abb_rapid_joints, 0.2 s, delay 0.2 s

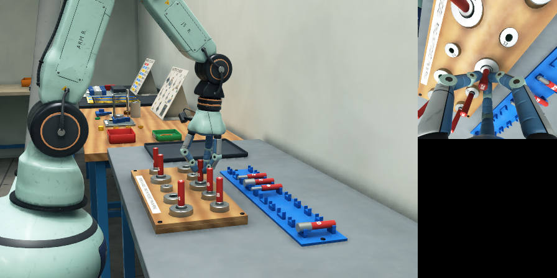R joints -8 4 127 0 46 8, 309 50 61, -11 1 -99, 99 1 -10, 9, tips 0 -19 144, 8 4 145, -8 5 145. Torso joints 243. Base. Camera 7 -1081 380, 26 94 -20, 96 -27 0
MoveAbsJ [-8.0,3.5,127.2,-0.2,46.0,7.5], vmax, fine, tool0;
g_MoveTo 8.7;
Set_thumb [0.0,-18.8,144.3];
Set_index [8.1,4.4,144.7];
Set_middle [-7.8,4.8,144.6];
Set_torso [242.9];
Set_base [0.0,0.0,0.0];

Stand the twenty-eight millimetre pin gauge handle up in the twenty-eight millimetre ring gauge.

MoveAbsJ [-8.0,3.2,127.1,-0.2,46.4,7.5], vmax, fine, tool0;
g_MoveTo 18.1;
Set_thumb [0.0,-24.1,144.4];
Set_index [12.7,6.8,145.1];
Set_middle [-12.1,7.1,144.9];
Set_base [0.0,0.1,0.0];
